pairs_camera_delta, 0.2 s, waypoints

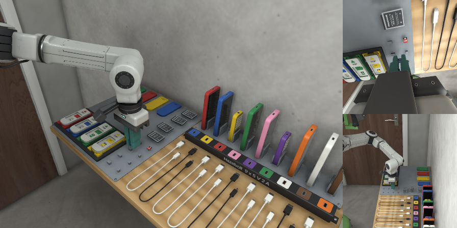R -113 83 739, -2 81 58, 75 40 -53, 10. Base. Camera 544, 2 -82 -58

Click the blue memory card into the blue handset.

position x=-89 y=-33 z=+38 rotation rx=-0.2 ry=+0.2 rz=-0.1 grip=-2 | base forward=+0 left=+0 turn_left=+0.0
